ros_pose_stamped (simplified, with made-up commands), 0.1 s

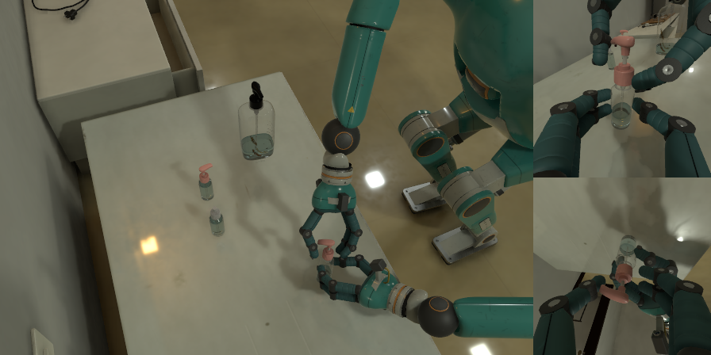R 607 207 554, 27 55 -79, -96 13 -24, 44, tips 0 -31 145, 12 30 147, -12 29 146. L 606 224 504, 52 -79 -32, -86 -48 -19, 24, tips 0 20 145, 12 -21 146, -12 -20 146. Camera 886 600 1455, -20 -55 -81, -94 35 0
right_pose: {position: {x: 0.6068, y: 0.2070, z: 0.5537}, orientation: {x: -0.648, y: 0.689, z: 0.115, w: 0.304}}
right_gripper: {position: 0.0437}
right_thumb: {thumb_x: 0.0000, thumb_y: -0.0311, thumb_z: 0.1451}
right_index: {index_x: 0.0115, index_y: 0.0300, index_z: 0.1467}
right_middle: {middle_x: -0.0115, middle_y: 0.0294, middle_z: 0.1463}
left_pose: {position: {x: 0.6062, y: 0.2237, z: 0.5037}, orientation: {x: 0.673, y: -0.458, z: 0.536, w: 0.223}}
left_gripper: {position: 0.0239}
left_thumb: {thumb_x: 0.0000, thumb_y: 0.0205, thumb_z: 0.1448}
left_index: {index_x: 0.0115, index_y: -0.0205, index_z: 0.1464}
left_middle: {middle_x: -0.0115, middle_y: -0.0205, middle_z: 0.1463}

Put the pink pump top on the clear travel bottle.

right_pose: {position: {x: 0.6063, y: 0.2062, z: 0.5525}, orientation: {x: -0.679, y: 0.669, z: 0.097, w: 0.286}}
right_gripper: {position: 0.0438}
right_thumb: {thumb_x: 0.0000, thumb_y: -0.0312, thumb_z: 0.1451}
right_index: {index_x: 0.0115, index_y: 0.0301, index_z: 0.1466}
right_middle: {middle_x: -0.0115, middle_y: 0.0294, middle_z: 0.1462}
left_pose: {position: {x: 0.6068, y: 0.2248, z: 0.5048}, orientation: {x: 0.673, y: -0.466, z: 0.534, w: 0.213}}
left_gripper: {position: 0.0093}
left_thumb: {thumb_x: 0.0000, thumb_y: 0.0008, thumb_z: 0.1362}
left_index: {index_x: 0.0115, index_y: -0.0048, index_z: 0.1410}
left_middle: {middle_x: -0.0115, middle_y: -0.0040, middle_z: 0.1403}
